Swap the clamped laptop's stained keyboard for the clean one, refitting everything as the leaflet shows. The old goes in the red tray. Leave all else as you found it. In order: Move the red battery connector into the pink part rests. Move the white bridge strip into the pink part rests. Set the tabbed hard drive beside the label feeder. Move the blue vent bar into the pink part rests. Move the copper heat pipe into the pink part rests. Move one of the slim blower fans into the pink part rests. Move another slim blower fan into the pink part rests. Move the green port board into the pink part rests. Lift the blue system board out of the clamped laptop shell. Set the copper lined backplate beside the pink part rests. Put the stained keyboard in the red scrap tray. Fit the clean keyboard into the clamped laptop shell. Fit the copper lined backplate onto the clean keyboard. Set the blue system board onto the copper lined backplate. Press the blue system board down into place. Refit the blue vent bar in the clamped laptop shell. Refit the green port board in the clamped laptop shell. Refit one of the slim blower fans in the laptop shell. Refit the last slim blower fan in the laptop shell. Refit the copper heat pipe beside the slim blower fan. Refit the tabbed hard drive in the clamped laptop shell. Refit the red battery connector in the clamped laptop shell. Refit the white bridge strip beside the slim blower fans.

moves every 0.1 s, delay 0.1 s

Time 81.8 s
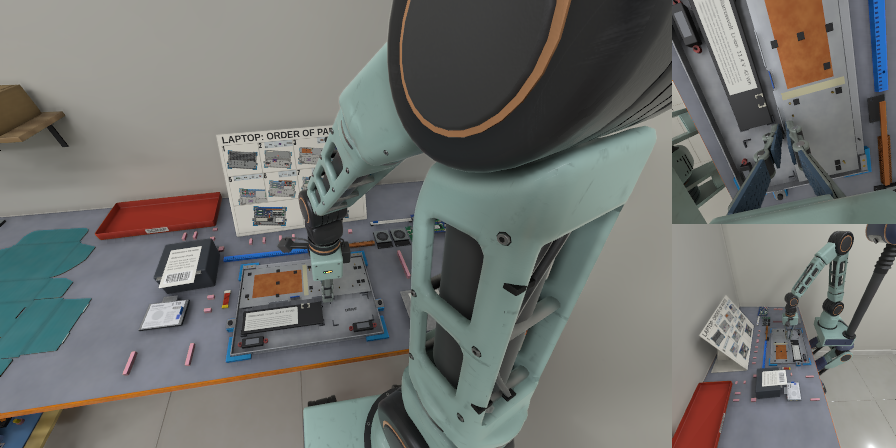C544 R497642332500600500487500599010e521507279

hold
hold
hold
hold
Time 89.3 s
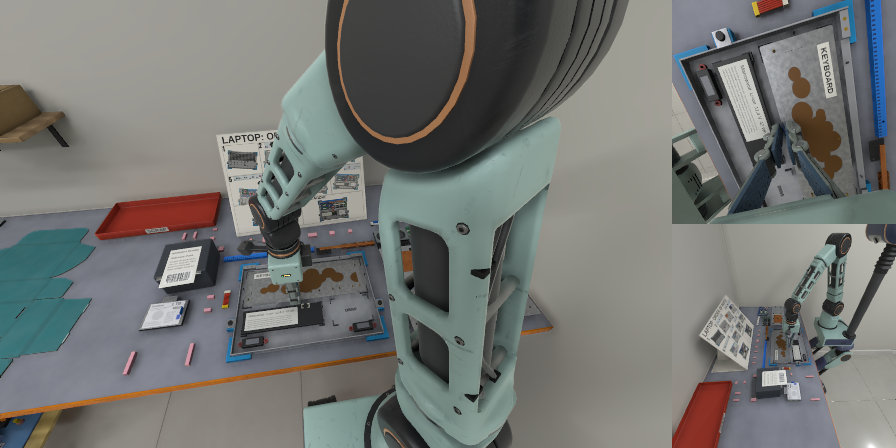C544 R477641331500600500487500599008e515508283

hold
hold
hold
hold
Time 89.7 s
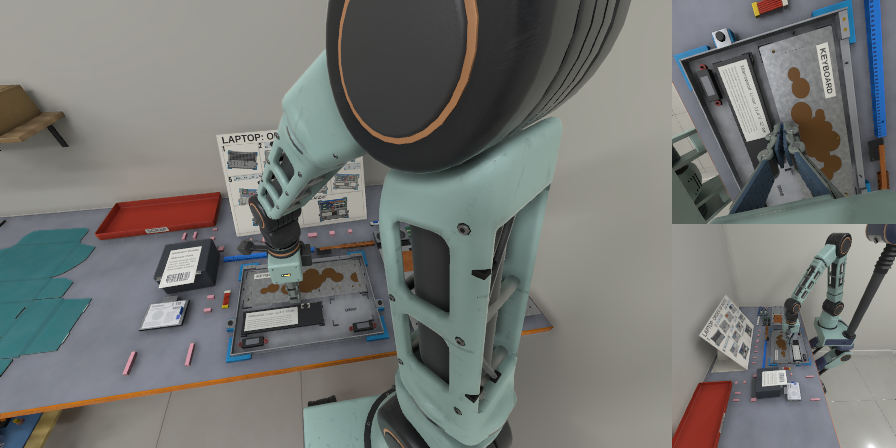C544 R477641331500600500487500599001e515508282

hold
R500500500
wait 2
R500499500
R500497500
R500491500
R500485500
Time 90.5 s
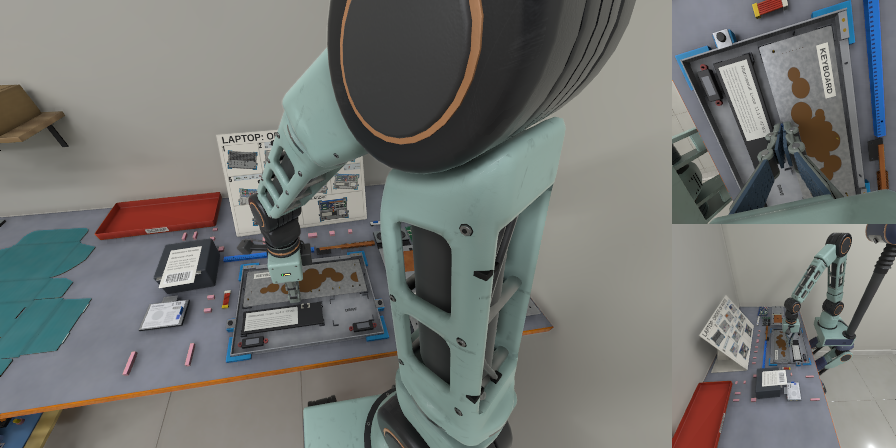C544 R477640331500600500487500599001e516508281

R500478500
R500473500
R500470500
R500470500
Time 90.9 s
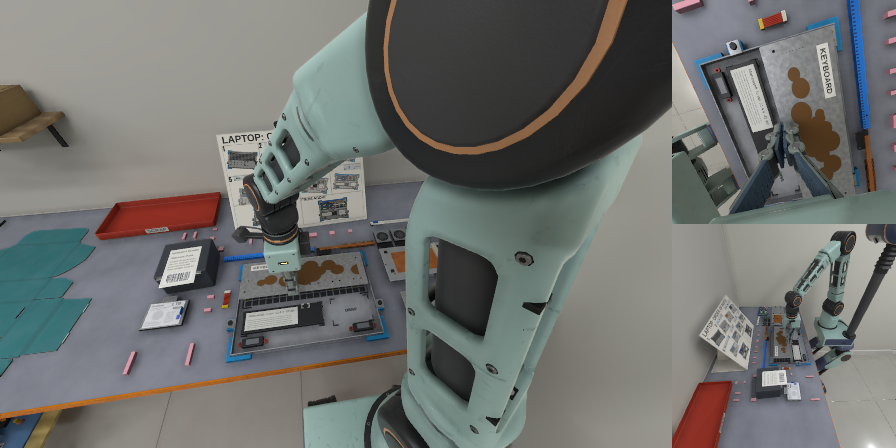C544 R477629331500600501487500599001e520506275

R500472500
R500476501
R500484501
R500491500
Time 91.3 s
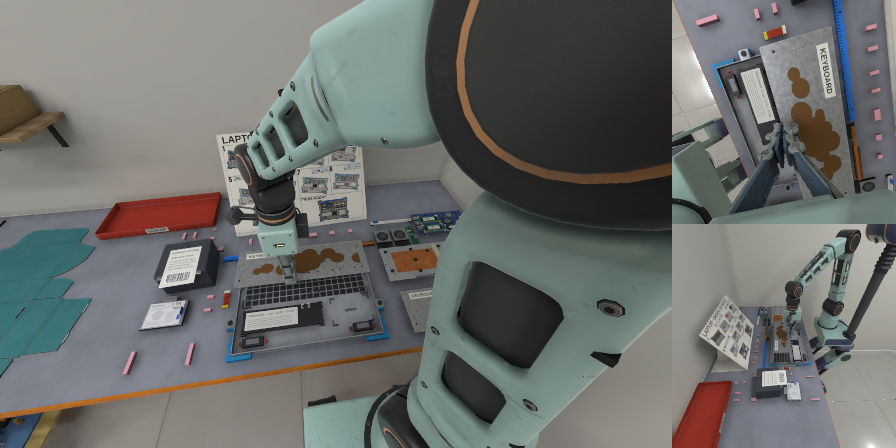C544 R477618331500600500487500599001e523505270

R500497500
hold
R500500500
hold
hold
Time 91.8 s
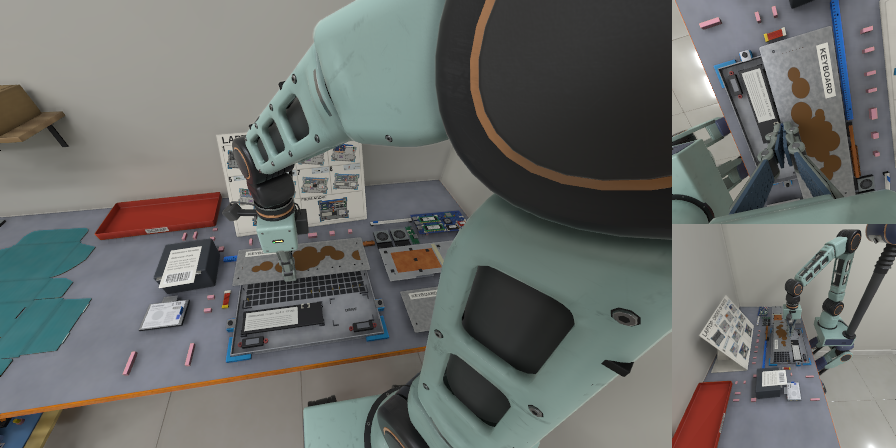C544 R477618331500600500487500599001e524505270

B499502500
B499505500
B500508500
B501511500
B500514500
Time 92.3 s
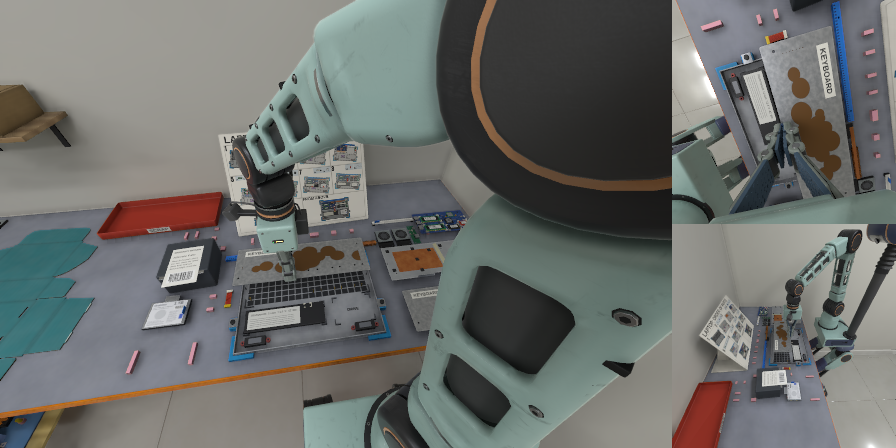C544 R477618331500600500487500599001e524505270

B500517500
B500520500
B500523500
B500526500
